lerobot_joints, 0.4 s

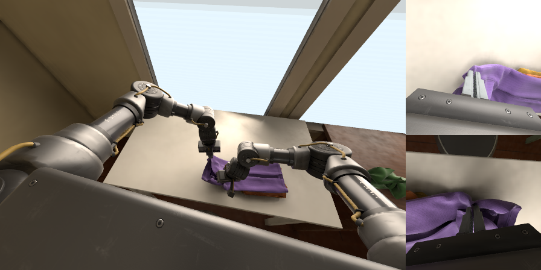R joints 60 12 -104 101 -63 -32 152, 361 -31 59, 2 18 -98, -33 93 16, 5. L joints 75 11 -112 85 -58 -9 -5, 474 62 90, -3 -13 -99, 20 -97 12, 4. Torso joints 881. Base. Head 14 54. Camera 121 18 787, 56 14 -81, 25 -97 0
{"right_j1.pos": 60.4, "right_j2.pos": 12.2, "right_j3.pos": -103.8, "right_j4.pos": 100.6, "right_j5.pos": -63.2, "right_j6.pos": -32.0, "right_j7.pos": 152.1, "right_grip.pos": 4, "left_j1.pos": 74.7, "left_j2.pos": 10.5, "left_j3.pos": -111.7, "left_j4.pos": 85.1, "left_j5.pos": -57.7, "left_j6.pos": -9.3, "left_j7.pos": -5.4, "left_grip.pos": 3, "t1.pos": 881.4, "forward.pos": 0.0, "left.pos": 0.0, "turn_left.pos": 0.0, "pan.pos": 14.3, "tilt.pos": 54.4}

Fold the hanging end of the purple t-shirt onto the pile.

{"right_j1.pos": 61.0, "right_j2.pos": 16.4, "right_j3.pos": -102.0, "right_j4.pos": 104.6, "right_j5.pos": -61.2, "right_j6.pos": -30.4, "right_j7.pos": 150.1, "right_grip.pos": 4, "left_j1.pos": 77.2, "left_j2.pos": 9.8, "left_j3.pos": -109.4, "left_j4.pos": 87.7, "left_j5.pos": -59.6, "left_j6.pos": -8.5, "left_j7.pos": -2.4, "left_grip.pos": 4, "t1.pos": 881.7, "forward.pos": 0.0, "left.pos": 0.0, "turn_left.pos": 0.0, "pan.pos": 14.3, "tilt.pos": 54.4}
